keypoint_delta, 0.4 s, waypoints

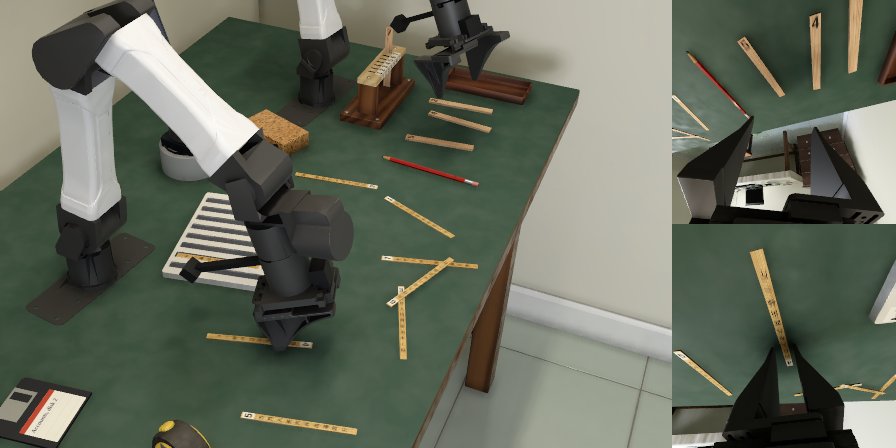R -64 813 817, 26 96 -3, 11 0 99, 24. L 210 714 1324, 33 91 -25, 81 -14 57, 75. Camera 1626, 1 61 79, 100 -1 0

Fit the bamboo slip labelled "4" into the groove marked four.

R500500502502500513498500479
